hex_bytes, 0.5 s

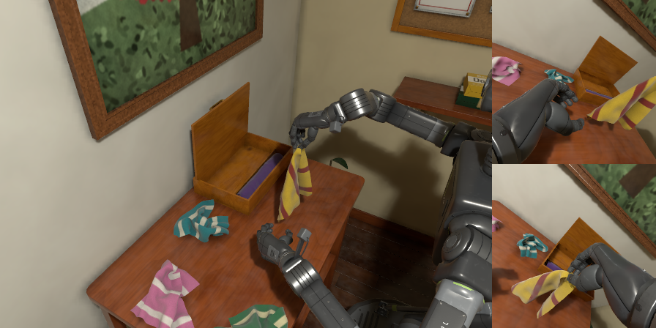R 163 644 907, -18 98 9, -87 -20 44, 0, tips 15 40 124, 21 55 125, 4 52 125, -12 48 122, -28 50 110. L 98 815 713, 29 40 87, 95 0 -32, 37, tips 15 -21 125, 21 -73 125, 4 -72 125, -12 -73 121, -28 -75 109. Camera 982, 0 62 78, 100 0 0

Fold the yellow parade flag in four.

8408D283282878CA67FFF80080080080080080080080080080080080080080080090B8DD97C97683C75E9D9800800800800800800800800800800800800800800800
